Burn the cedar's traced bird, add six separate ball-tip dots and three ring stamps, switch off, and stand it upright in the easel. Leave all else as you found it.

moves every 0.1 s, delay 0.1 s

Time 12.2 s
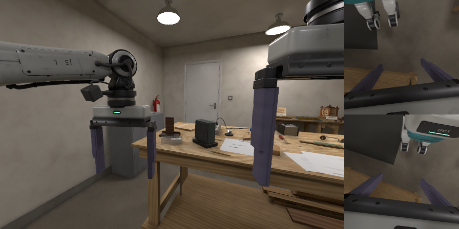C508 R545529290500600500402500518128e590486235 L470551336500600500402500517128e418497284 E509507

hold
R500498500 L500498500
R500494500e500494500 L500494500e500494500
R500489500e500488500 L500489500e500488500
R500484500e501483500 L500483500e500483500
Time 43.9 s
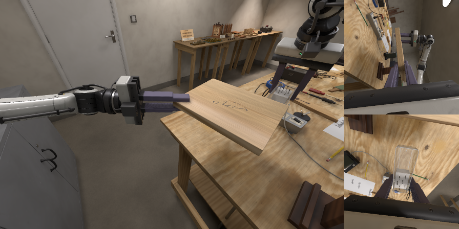C539 R597565354522595520431500572053e613512269 L512555329600501498501400499019e389537287 E500539

B501500565
B501500558
R501500499 B500500550
B500500540
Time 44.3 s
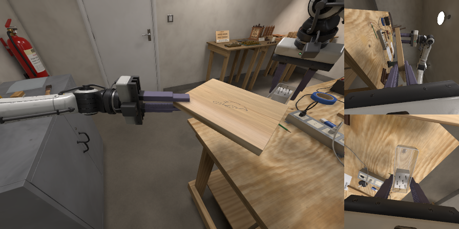C539 R597565354522595520431500572053e612512272 L512555329600501498501400500019e387537284 E500539

B500500529
B501500517
R502500499 L502499500 B501500507
Le501500501 B506500504
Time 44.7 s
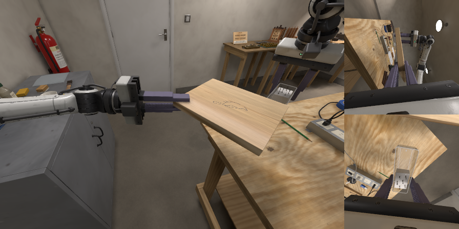C539 R597565353522595521431500572053e612513271 L512555329600501498501400500019e387537284 E500539

B515501508
B525501515
B535501522
R498501502 B543501527
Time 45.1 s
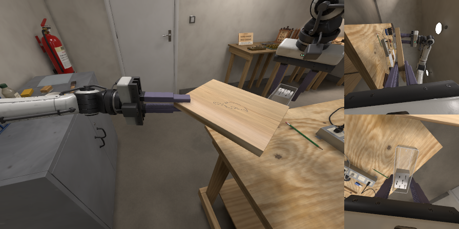C539 R597565354521595521431500572053e613513272 L512555329600501498501400499019e387537285 E500539

B550501531
L499499500 B556501534
B562502538
B565503540
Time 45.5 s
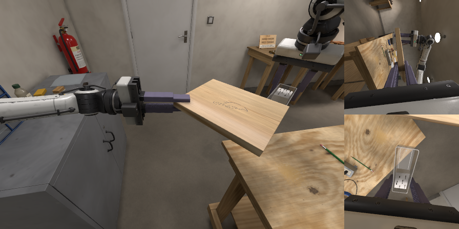C539 R597565354521595521431500572053e612513272 L512555328600501498501400499019e387537284 E500539

B566503541
L499499500 B567502541
B566502541
B563502539
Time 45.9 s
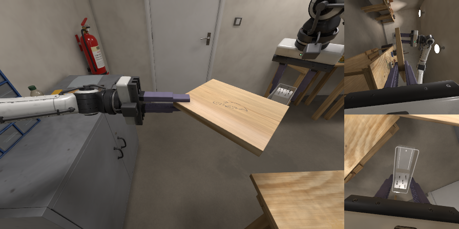C539 R597565354521596520431500572053e613513266 L512555328600502498502400500019e388537282 E500539

B559502537
B554502533
B547502529
B539501525
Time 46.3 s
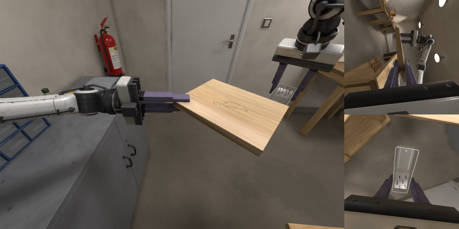C539 R597565353521596520431500572053e612513271 L512555328600501498501400500019e387537284 E500539

B531501520
L501498498 B522500513
R501499498 B512500507
B505500501
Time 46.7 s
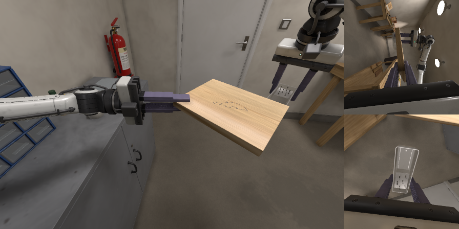C539 R597565353522596520431500572053e612513271 L512555328600501498501400500019e388537284 E500539

B505500495
B512500490
B520500484
B528499479
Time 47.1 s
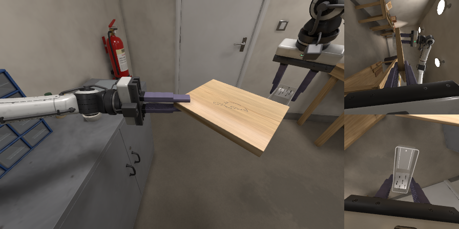C539 R597565353521595521431500572053e613513272 L512555329600501498501400499019e387537285 E500539

L501499501 B534499474
R501500500 B540499469
R501500500 B546499464
B552498460
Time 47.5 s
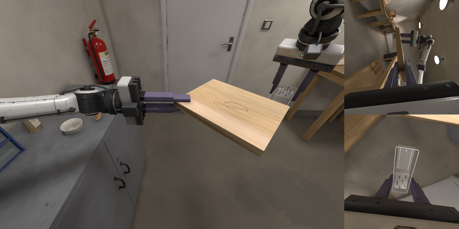C539 R598565353521595521431500572053e613513272 L512555329600501498501400499019e388537285 E500539

B556498456
L501500500 B559497453
B563497451
B566497448
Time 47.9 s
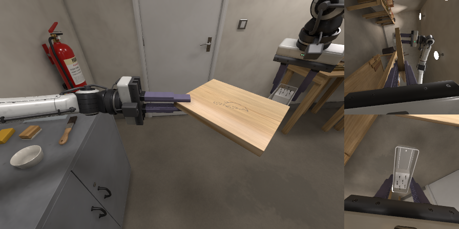C539 R598565353521595521431500572053e612513270 L512555328600501498501400499019e386537279 E500539

B568497446
B570496445
R501500499 B571496445
B571496445
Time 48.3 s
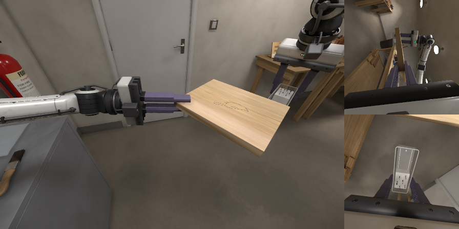C539 R598565353521595521431500572053e612513270 L512555328600501498501400500019e386537278 E500539

B570496445
B568497446
B566497448
B564497450
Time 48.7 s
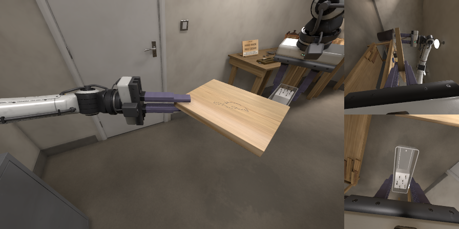C539 R598565353521595521431500572053e612513270 L512555328600501498501400500019e386537279 E500539

B560497452
B556498456
B551498460
B546498464
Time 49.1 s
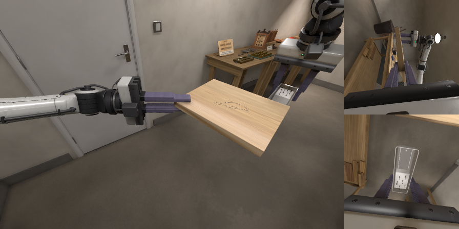C539 R598565353521596521431500572053e613513271 L512555328600501498501400500019e388537284 E500539

B540499468
L500498499 B534499473
R499499499 B528499478
L499498499 B521500483
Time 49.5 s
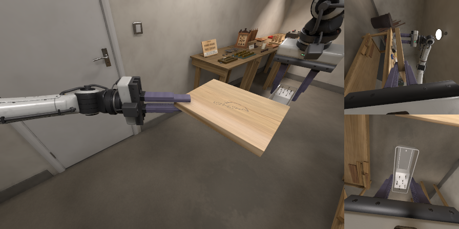C539 R598565353521596521431500572053e613513271 L512555328600501498501400500019e388537284 E500539

R499499500 B514500489
B507500495
B503500498
B503500497
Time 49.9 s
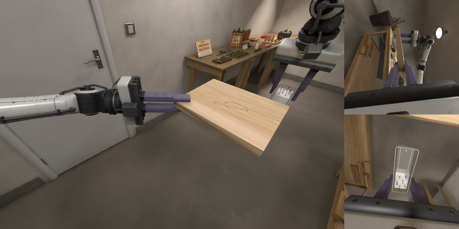C539 R597565353521595521431500572053e612513272 L512555329600501498501400499019e387537284 E500539

B507500495
B512500492
B516500490
B519500487
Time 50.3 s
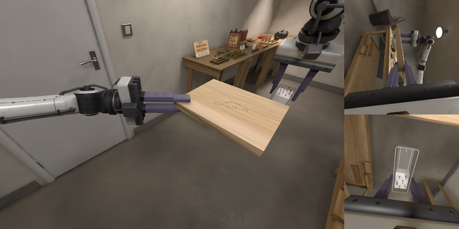C539 R597565353521595521431500572053e613513271 L512555329600501498501400499019e387537284 E500539

B523500484
L500499500 B526500482
B530499480
B533499477
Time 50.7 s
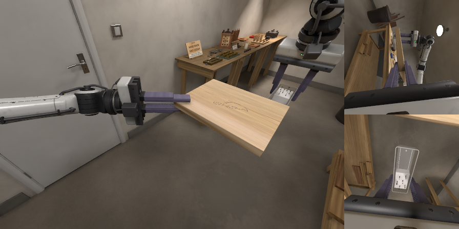C539 R597565353521595521431500572053e612513271 L512555329600501498501400499019e387537282 E500539

B536499475
B539499473
B543499471
R501500500 B546499468
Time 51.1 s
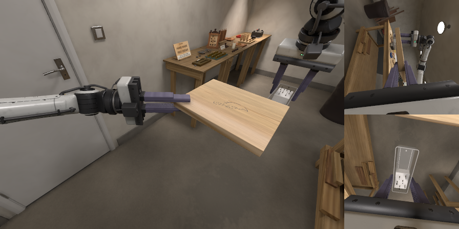C539 R597565353521595521431500572053e613513272 L512555329600501498501400499019e388537285 E500539

B549499466
L501499500 B551498465
B554498463
B556498461
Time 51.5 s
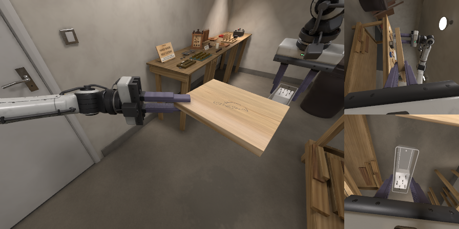C539 R598565353521595521431500572053e612513270 L512555329600501498501400499019e387537280 E500539

B559498459
B561497458
B564497456
B565497455
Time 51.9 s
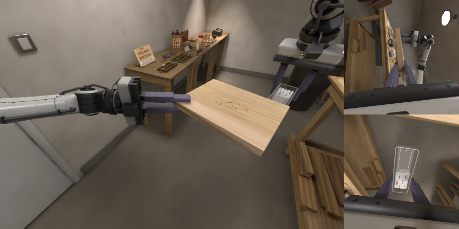C539 R598565353521595521431500572053e613513271 L512555329600501498501400499019e388537285 E500539

B567498454
R500500499 B568497453
B570497451
B571497450
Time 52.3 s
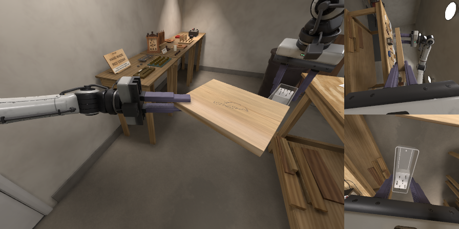C539 R598565353521595521431500572053e613513271 L512555329600501498501400499019e388537285 E500539

B573497450
B573496450
B574496449
B574497449
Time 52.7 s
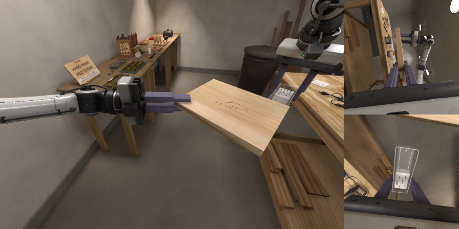C539 R598565353521595521431500572053e613513271 L512555329600501498501400500019e388537284 E500539

B575497449
B575496448
B575496448
B574496448
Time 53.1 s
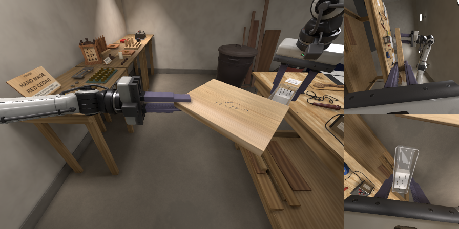C539 R598565353521595521431500572053e613513271 L512555329600501498501400500019e388537284 E500539

B574497449
B573497450
B572497450
B572496450
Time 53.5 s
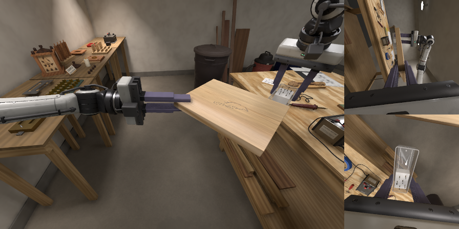C539 R598565353521595521431500572053e613513271 L512555329600501498501400500019e388537284 E500539

B571497451
B569497452
B567497454
B566497455
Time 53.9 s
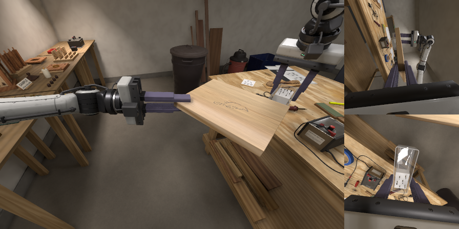C539 R598565353521595521431500572053e613513271 L512555329600501498501400500019e388537284 E500539

B564498456
B562498457
B560498459
B557498460
